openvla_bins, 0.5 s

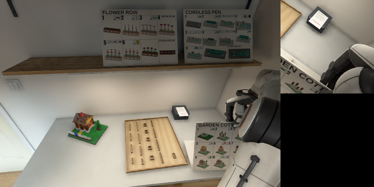R 518 168 719, 2 98 21, -3 -21 98, 0, tips 22 56 176, 33 74 177, 9 74 178, -14 58 82, -30 58 74. Base. Camera 803, 0 -84 -54

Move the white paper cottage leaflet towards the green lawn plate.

129 137 89 162 128 130 0 128 128 128 128 128 128 128 128 128 128 129 126 128 129 127 128 128 128
